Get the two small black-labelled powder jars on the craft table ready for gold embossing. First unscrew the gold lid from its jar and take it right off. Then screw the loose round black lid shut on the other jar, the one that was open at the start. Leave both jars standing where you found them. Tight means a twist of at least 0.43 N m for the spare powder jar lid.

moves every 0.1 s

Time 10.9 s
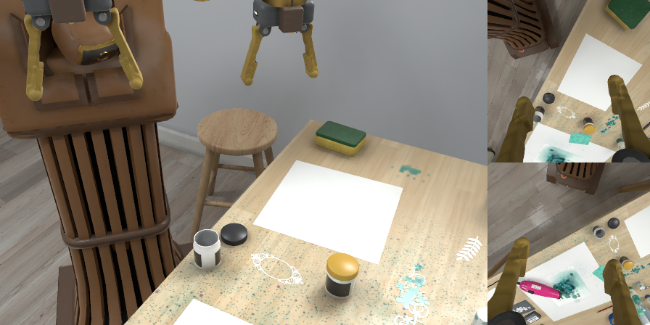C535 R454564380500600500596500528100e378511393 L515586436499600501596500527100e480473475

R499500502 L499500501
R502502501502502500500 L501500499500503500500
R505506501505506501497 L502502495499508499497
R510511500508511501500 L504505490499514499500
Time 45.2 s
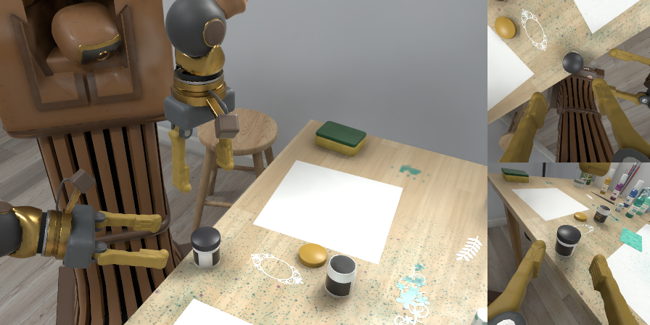C535 R470625379591533526527500404062e349586389 L486602389500600499427500432064e527510445

hold
R499498502
hold
hold
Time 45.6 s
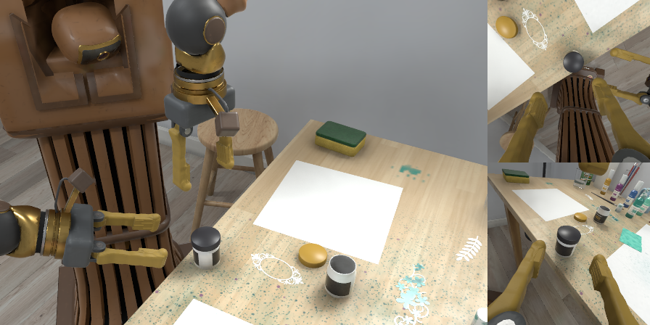C535 R470624379591533526527500404062e349586389 L487601389500600500427500432064e527509445

hold
hold
R500499502
hold
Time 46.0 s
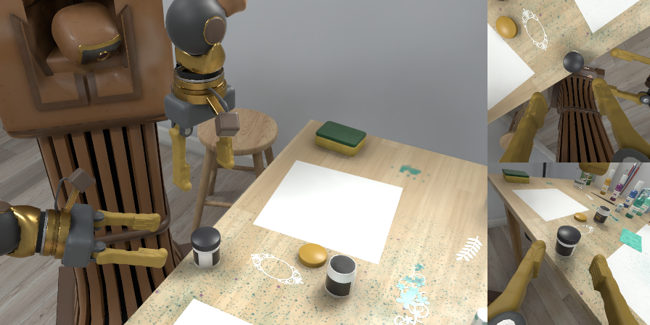C535 R470624379591533526527500404062e349586389 L487601389500600500427500432064e527509445

hold
hold
hold
hold
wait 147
done
